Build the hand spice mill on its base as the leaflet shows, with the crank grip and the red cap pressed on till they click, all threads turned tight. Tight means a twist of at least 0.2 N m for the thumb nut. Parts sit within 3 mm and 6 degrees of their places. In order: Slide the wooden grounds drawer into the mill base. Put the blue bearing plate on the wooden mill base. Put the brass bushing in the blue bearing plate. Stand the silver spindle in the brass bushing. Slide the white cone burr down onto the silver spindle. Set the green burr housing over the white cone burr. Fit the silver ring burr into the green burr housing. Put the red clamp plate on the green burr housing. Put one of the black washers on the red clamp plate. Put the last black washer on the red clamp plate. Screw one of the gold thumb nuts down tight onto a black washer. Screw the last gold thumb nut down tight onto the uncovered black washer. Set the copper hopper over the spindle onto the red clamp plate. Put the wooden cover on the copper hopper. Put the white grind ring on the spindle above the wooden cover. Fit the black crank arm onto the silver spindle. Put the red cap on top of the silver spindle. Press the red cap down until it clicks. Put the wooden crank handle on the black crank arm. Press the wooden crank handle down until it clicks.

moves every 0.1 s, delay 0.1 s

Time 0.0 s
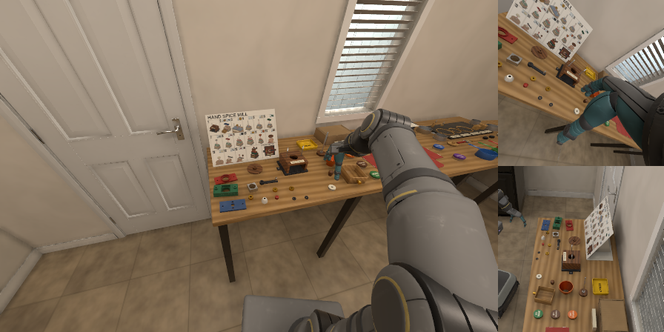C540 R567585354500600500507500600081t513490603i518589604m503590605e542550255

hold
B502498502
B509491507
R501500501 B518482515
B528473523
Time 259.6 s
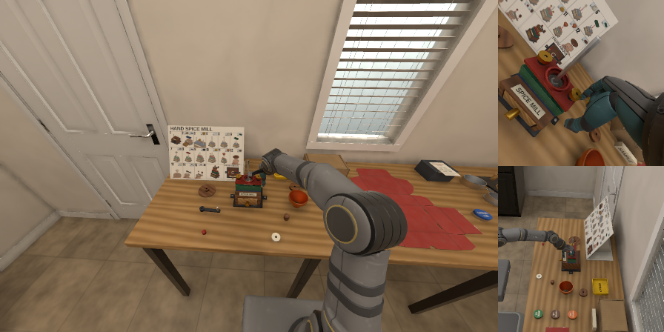C539 R516626384500600500492500600029t513511604i512570605m505536563e545556287

hold
R499500497
R499500493
R498500489i502494499
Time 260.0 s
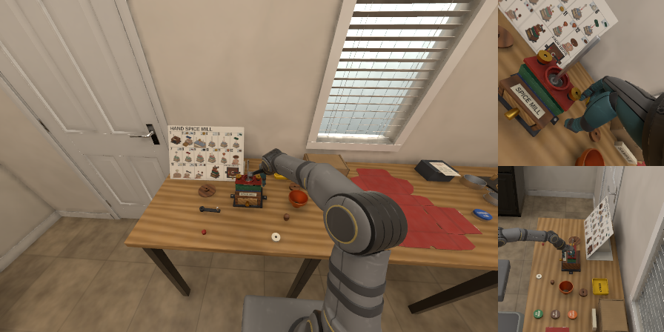C539 R516626384500600500492500600028t513511604i512568606m505536563e545556287

R496500487
R492500487
R489500490
R487500493i501500500
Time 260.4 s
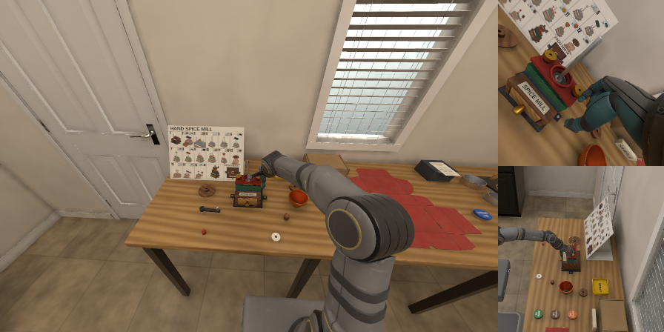C539 R515626381500600501492500600026t513511604i513562605m505536563e544555285

R487500498i501502501
R488500502i500504501
R490500506i499505500
R491500510i499506500
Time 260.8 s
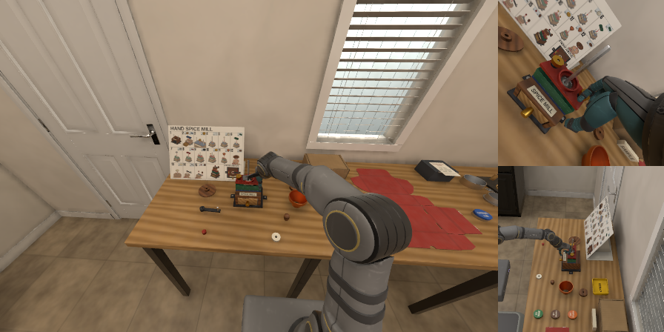C539 R511626380500600500492500600026t513511604i514562605m505536563e543554284

R494500513
R499500514i498507500
R504500515i498508500
R508500514i498509500
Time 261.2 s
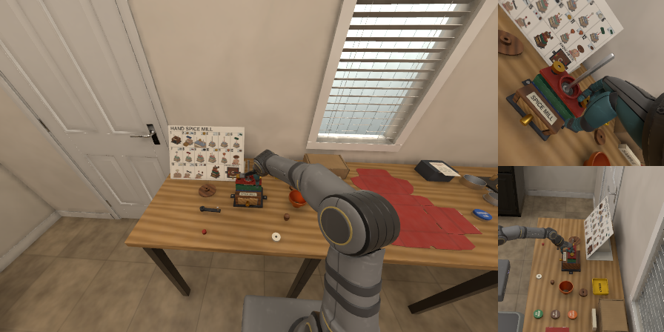C539 R509626383500600500492500600026t513511604i514564605m505536563e543556288

R512500512i498508500
R516500508i498507500
R516500503
R515499498i498499500
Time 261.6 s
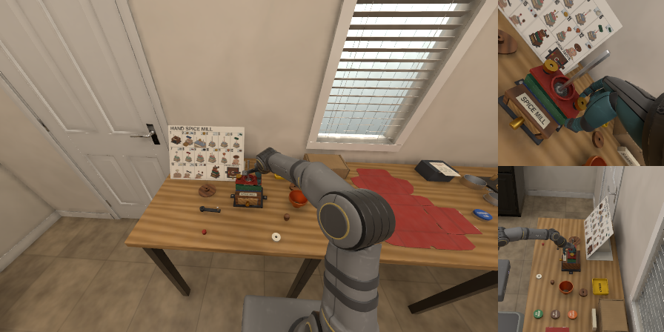C539 R512627386500600500492500600031t513511604i512573605m505536563e544558290

R512499494i500496500
R510499491i501494500
R507500488i501493500
R503500486i501493500
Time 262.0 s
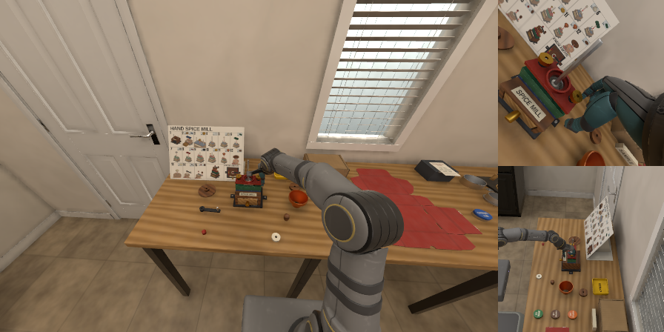C539 R515626385500600500492500600031t513511604i511573605m505536563e545557288

R498500485i501492500
R494500486i502491500
R490500489
R487500493i503494500
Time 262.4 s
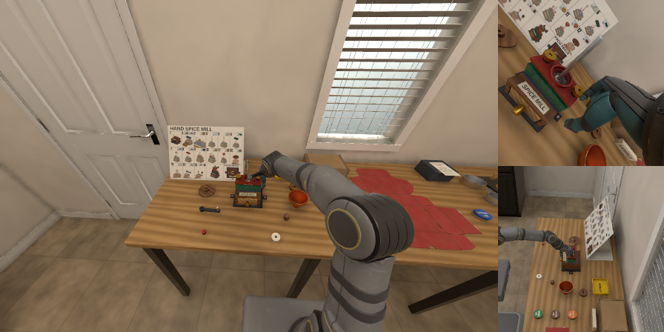C539 R515626381500600500493500600028t513511604i511567605m505536563e544555285

R486500498
R486501502i502500501
R489500506i500503501
R491500509i499504500
